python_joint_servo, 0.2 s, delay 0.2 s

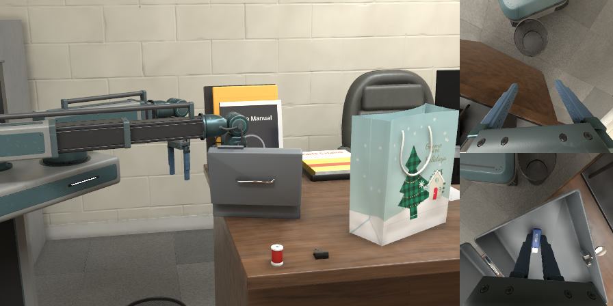R joints -55 166 187 0 -90 55, 482 447 19, 0 0 -100, 0 100 0, 17. L joints 77 9 3 0 -90 0, 144 572 19, 0 0 -100, -97 23 0, 80. Torso joints 528. Camera 1361 -765 556, -58 78 -25, 81 59 -1
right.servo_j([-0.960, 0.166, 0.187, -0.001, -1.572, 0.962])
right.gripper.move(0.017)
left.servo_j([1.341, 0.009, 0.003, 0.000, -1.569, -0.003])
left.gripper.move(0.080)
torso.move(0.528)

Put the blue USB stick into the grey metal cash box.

right.gripper.move(0.034)
